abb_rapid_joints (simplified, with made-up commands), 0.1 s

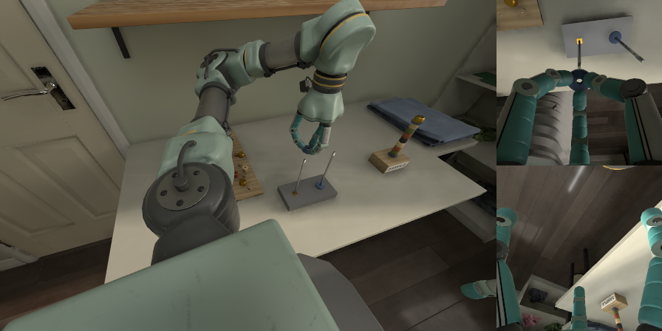R joints 116 18 -102 100 -97 99 138, 451 -34 227, 0 0 -100, 0 100 0, 142, tips 0 -82 147, 71 41 147, -71 41 147. L joints 96 73 -67 125 -130 146 17, 344 363 238, 0 0 -100, 94 33 0, 17, tips 0 15 146, 15 -8 146, -15 -8 146. Torso joints 254. Base. Head 67 46. Camera 56 76 550, 26 64 -72, 92 -38 0
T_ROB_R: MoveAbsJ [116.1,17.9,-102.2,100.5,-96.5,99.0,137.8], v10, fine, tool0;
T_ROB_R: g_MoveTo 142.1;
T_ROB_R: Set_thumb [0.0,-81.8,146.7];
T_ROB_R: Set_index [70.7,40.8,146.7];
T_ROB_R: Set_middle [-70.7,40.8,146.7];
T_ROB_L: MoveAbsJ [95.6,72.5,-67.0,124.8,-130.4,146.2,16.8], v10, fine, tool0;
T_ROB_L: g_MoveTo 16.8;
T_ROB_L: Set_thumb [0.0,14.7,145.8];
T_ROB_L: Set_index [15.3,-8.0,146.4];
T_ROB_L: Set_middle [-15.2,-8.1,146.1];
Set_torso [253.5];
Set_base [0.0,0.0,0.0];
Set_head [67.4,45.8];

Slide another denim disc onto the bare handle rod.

T_ROB_L: MoveAbsJ [89.4,73.7,-65.5,126.8,-129.5,140.1,20.8], v300, fine, tool0;
T_ROB_L: g_MoveTo 2.1;
T_ROB_L: Set_thumb [0.0,8.6,142.6];
T_ROB_L: Set_index [5.3,-3.1,141.4];
T_ROB_L: Set_middle [-6.1,-3.2,141.2];
Set_base [0.0,0.1,0.0];
Set_head [67.3,45.8];
